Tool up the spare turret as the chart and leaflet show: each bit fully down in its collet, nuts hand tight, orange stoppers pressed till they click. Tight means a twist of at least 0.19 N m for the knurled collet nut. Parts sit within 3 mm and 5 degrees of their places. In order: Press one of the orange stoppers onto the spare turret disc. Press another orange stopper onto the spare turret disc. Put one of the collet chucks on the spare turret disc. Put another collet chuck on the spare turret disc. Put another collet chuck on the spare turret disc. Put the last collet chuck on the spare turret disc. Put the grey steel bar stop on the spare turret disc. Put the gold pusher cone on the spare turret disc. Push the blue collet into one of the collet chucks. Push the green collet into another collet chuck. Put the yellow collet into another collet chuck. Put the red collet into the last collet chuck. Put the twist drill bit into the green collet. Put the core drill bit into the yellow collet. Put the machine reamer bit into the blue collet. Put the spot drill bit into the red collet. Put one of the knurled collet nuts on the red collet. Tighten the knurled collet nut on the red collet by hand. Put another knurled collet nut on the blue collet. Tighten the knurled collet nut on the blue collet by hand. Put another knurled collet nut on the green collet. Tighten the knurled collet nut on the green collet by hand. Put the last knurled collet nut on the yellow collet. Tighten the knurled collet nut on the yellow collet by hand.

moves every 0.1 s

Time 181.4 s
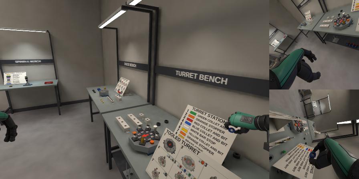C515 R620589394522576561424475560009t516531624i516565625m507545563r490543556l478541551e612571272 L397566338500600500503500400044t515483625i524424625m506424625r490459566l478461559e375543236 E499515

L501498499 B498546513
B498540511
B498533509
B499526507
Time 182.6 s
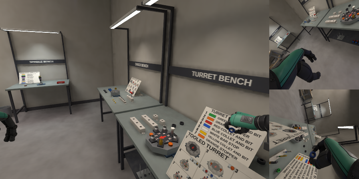C515 R620589394522576561424474560009t516531624i516565625m507545563r490543556l478541551e609571272 L397566338500600500503500400044t515483625i524424625m506424625r490459566l478461559e372543235 E499515

B522501504
B526501505
B529502505
B531502506
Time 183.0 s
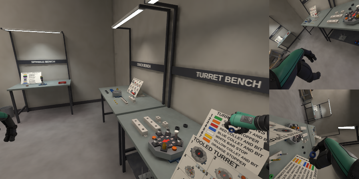C515 R620589394522576561424474560009t516531624i516565625m507545563r490543556l478541551e608571271 L397566338500600500503500400044t515483625i524424625m506424625r490459566l478461559e372543234 E499515

B534502506
B537502507
B539503507
B541503508
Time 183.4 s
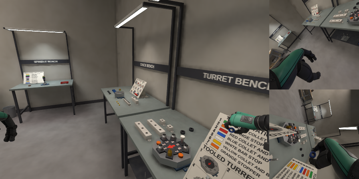C515 R620589394522576561424475560009t516531624i516565625m507545563r490543556l478541551e609571271 L397566338500600500503500400044t515483625i524424625m506424625r490459566l478461559e372543234 E499515

B543503508
B544502508
B544503508
B545503508
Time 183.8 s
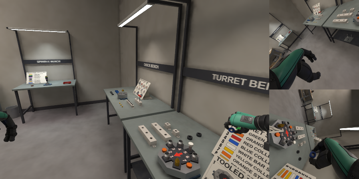C515 R620589394522576561424475560009t516531624i516565625m507545563r490543556l478541551e609571273 L397566338500600500503500400044t515483625i524424625m506424625r490459566l478461559e372543235 E499515

B545503509
B545503509
B545503508
B545503508
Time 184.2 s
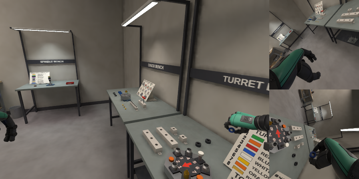C515 R620589394522576561424475560009t516531624i516565625m507545563r490543556l478541551e609571273 L397566338500600500503500400044t515483625i524424625m506424625r490459566l478461559e372543236 E499515

B543503508
B542503508
B540502507
B538502507
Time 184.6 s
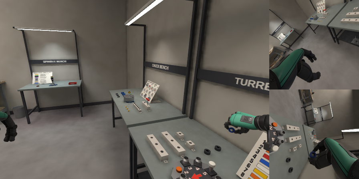C515 R620589394522576561424475560009t516531624i516565625m507545563r490543556l478541551e609571270 L397566338500600500503500400044t515483625i524424625m506424625r490459566l478461559e372543233 E499515

B536502507
B534502507
B531502506
B528502505
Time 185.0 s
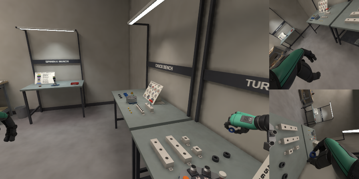C515 R620589394522576561424475560009t516531624i516565625m507545563r490543556l478541551e609571272 L397566338500600500503500400044t515483625i524424625m506424625r490459566l478461559e372543235 E499515

B525502504
B522501504
B518501504
B514501503
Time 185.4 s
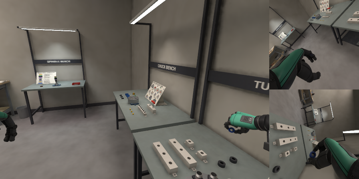C515 R620589394522576561424475560009t516531624i516565625m507545563r490543556l478541551e609571271 L397566338500600500503500400044t515483625i524424625m506424625r490459566l478461559e372543234 E499515

B511501502
B508500501
hold
hold
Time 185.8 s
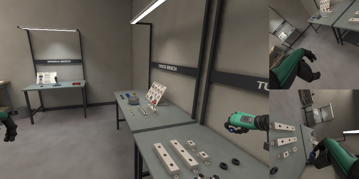C515 R620589394522576561424475560009t516531624i516565625m507545563r490543556l478541551e609571272 L397566338500600500503500400044t515483625i524424625m506424625r490459566l478461559e372543235 E499515

hold
hold
hold
hold
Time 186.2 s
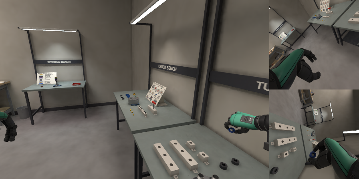C515 R620589394522576561424475560009t516531624i516565625m507545563r490543556l478541551e609571273 L397566338500600500503500400044t515483625i524424625m506424625r490459566l478461559e372543236 E499515

E500501
E497514
E492540
E486569
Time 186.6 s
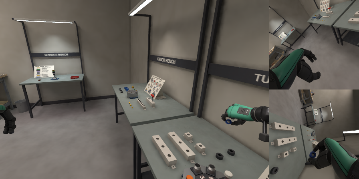C520 R617587396521576561423475558009t516531624i516565625m507545563r490543556l478541551e608569275 L395564336500600500504500400044t515483625i524424625m506424625r490459566l478461559e372541234 E498520

E483584
E485578
E490552
hold
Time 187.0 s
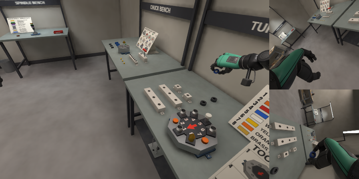C537 R607580404518576562420475554009t516531624i516565625m507545563r490543556l478541551e605562282 L389557332500600500510500401044t515483625i524424625m506424625r490459566l478461559e371534228 E494537

hold
hold
hold
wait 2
R500511500496505502500
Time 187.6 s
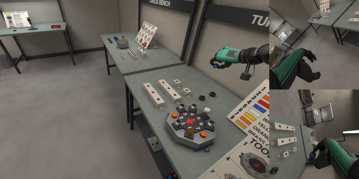C538 R606580405517576562420475554009t516531624i516565625m507545563r490543556l478541551e605562283 L388557332500600500510500401044t515483625i524424625m506424625r490459566l478461559e371534228 E494538

R499522500492509505500
R497530500490512507500
R497532499489513507500
R495534497488514507500t499511497i501488497
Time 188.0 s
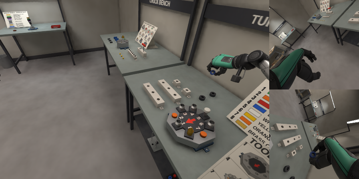C538 R606591404519585548431476569009t516531624i516565625m507545563r490543556l478541551e603563284 L388557332500600500510500401044t515483625i524424625m506424625r490459566l478461559e371534228 E494538

R493532496488514507500
R493526496490513509500
R495520496492513511500
R495516495493513512500
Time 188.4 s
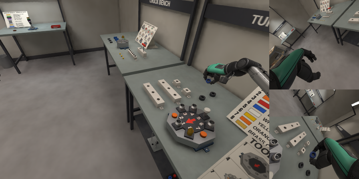C538 R603602402516593533446480582009t514531624i515565625m507545563r490543556l478541551e600565285 L388557332500600500510500401044t515483625i524424625m506424625r490459566l478461559e371534228 E494538

R494516495493513512500
R493515494493513512500
R492516494492514512500
R491515493492514512500
